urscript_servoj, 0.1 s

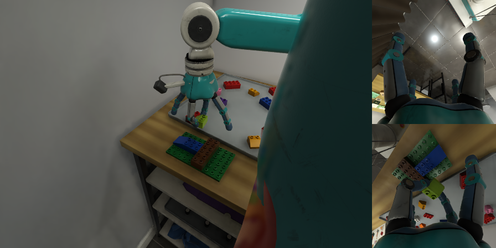R joints -2 53 -15 120 52 -98 118, 284 -398 87, -6 0 -100, 6 -100 0, 25, tips 0 -20 122, 76 0 122, 0 19 122, -78 0 121. L joints -55 49 40 137 -113 93 -87, 99 518 185, 0 0 -100, 0 -100 0, 126, tips 0 73 123, 73 0 123, 0 -73 123, -73 0 123. Torso joints 590. Base. Head -58 40. Camera 121 -72 374, 41 -65 -64, -85 -53 0
servoj([-0.0367, 0.9307, -0.2587, 2.0883, 0.9024, -1.7063, 2.0641]) # right
rq_move(204) # right
set_thumb([0.000, -0.020, 0.122]) # right
set_index([0.076, 0.000, 0.122]) # right
set_middle([0.000, 0.019, 0.122]) # right
set_ring([-0.078, 0.000, 0.121]) # right
servoj([-0.9558, 0.8630, 0.7037, 2.3988, -1.9718, 1.6308, -1.5271]) # left
rq_move(0) # left
set_thumb([0.000, 0.073, 0.123]) # left
set_index([0.073, 0.000, 0.123]) # left
set_middle([0.000, -0.073, 0.123]) # left
set_ring([-0.073, 0.000, 0.123]) # left
set_torso([0.590])
set_base([0.000, 0.000, 0.0000])
set_head([-1.0107, 0.6973])

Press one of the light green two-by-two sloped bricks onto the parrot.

servoj([0.0041, 0.8373, -0.3212, 2.0765, 0.8238, -1.7375, 2.2032]) # right
rq_move(234) # right
set_thumb([0.000, 0.003, 0.109]) # right
set_middle([0.000, -0.014, 0.099]) # right
set_ring([-0.076, 0.000, 0.122]) # right
